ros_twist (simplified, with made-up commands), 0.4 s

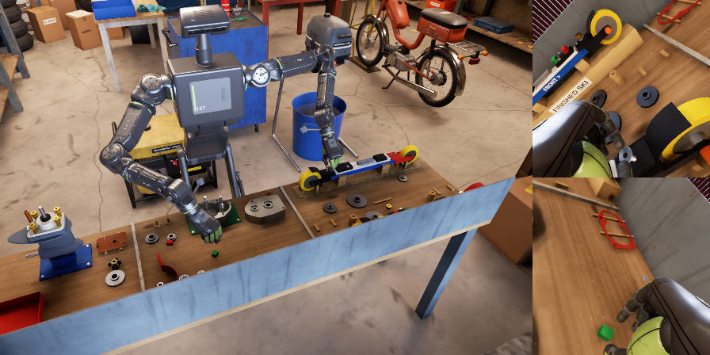R 563 -136 72, 0 0 -100, 73 68 0, 17, tips 15 24 124, 15 69 125, 6 44 74, -10 40 66, -21 39 59. L 369 431 105, 0 4 -100, -100 -3 0, 8, tips 17 -27 107, 19 -57 109, 6 -44 65, -10 -42 58, -22 -41 52. Base. Camera 1459 -266 1089, -72 27 -64, 34 94 1

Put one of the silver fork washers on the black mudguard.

right_twist: {linear: {x: 0.000, y: 0.000, z: 0.000}, angular: {x: 0.00, y: 0.00, z: 0.00}}
right_gripper: {position: 0.018}
right_thumb: {thumb_x: 0.000, thumb_y: 0.000, thumb_z: 0.000}
right_index: {index_x: 0.000, index_y: 0.000, index_z: 0.000}
right_middle: {middle_x: 0.000, middle_y: 0.000, middle_z: 0.000}
right_ring: {ring_x: 0.000, ring_y: 0.000, ring_z: 0.000}
right_little: {little_x: 0.000, little_y: 0.000, little_z: 0.000}
left_twist: {linear: {x: 0.001, y: 0.001, z: -0.016}, angular: {x: 0.02, y: 0.00, z: 0.00}}
left_gripper: {position: 0.000}
left_thumb: {thumb_x: 0.003, thumb_y: 0.002, thumb_z: 0.001}
left_index: {index_x: 0.000, index_y: 0.000, index_z: 0.000}
left_middle: {middle_x: 0.000, middle_y: 0.000, middle_z: 0.000}
left_ring: {ring_x: 0.000, ring_y: 0.000, ring_z: 0.000}
left_little: {little_x: 0.000, little_y: 0.000, little_z: 0.000}
cmd_vel: {linear: {x: 0.000, y: 0.000}, angular: {z: 0.000}}
